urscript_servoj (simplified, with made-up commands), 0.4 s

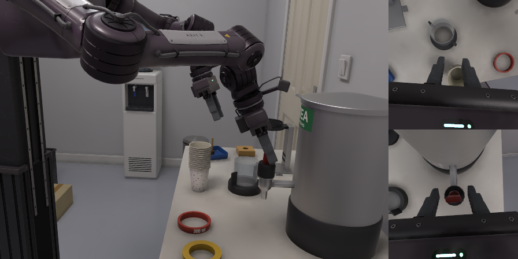R joints 58 22 -67 78 -67 -46 -62, 604 -59 214, 43 5 -90, 11 -99 0, 50. L joints 57 55 -71 121 -73 -39 -46, 458 169 249, 41 -7 -91, -16 -99 0, 30. Torso joints 901. Base. Camera 528 -835 475, -14 96 -26, 99 15 3
right: servoj([1.0186, 0.3879, -1.1668, 1.3664, -1.1708, -0.8026, -1.0782])
right: rq_move(139)
left: servoj([0.9929, 0.9590, -1.2377, 2.1138, -1.2807, -0.6848, -0.7946])
left: rq_move(184)
set_torso([0.901])
set_base([0.000, 0.000, 0.0000])

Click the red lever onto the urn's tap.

right: servoj([1.0384, 0.4119, -1.1169, 1.4705, -1.3274, -0.8148, -0.9464])
left: servoj([0.9928, 0.9594, -1.2378, 2.1152, -1.2812, -0.6854, -0.7934])
set_base([0.000, 0.000, -0.0003])
